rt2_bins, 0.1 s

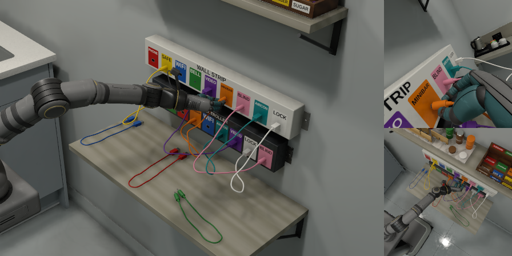R 700 -310 278, 96 -5 -26, -6 -100 -1, 3, tips 9 28 103, 13 49 105, 6 37 55. Base. Camera -403 -1266 1139, 60 58 -55, 71 -70 3

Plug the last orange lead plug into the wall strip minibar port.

0 128 128 128 128 128 128 214 129 127 128 129 129 127 127 128 129 128 128 128
